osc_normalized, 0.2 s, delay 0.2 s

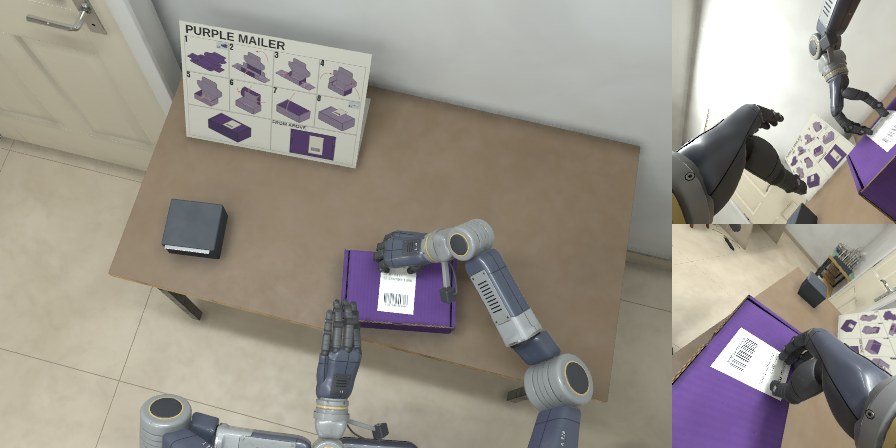R 591 6 875, 0 1 -100, 6 100 1, 35, tips 16 22 124, 21 72 125, 4 72 125, -13 72 121, -27 74 109. L 439 122 992, 88 22 -43, -48 31 -82, 96, tips 15 12 123, 21 -106 124, 4 -106 126, -13 -107 122, -28 -103 103. Base. Camera 216 104 2279, 31 3 -95, 7 -100 -1

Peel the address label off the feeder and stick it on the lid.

[0.004, -0.001, 0.123, 0.000, 0.000, 0.000, -0.18, -0.001, -0.091, -0.001, -0.001, 0.085, -0.001, 0.003, 0.076, 0.000, -0.001, 0.074, -0.001, 0.001, 0.080, -0.002, 0.003, 0.000, -0.001, 0.000, 0.000, 0.000, -1.00, 0.000, 0.000, 0.000, 0.000, 0.000, 0.000, 0.000, 0.000, 0.000, 0.000, 0.000, 0.000, 0.000, 0.000, 0.000, 0.000, 0.000, 0.000]
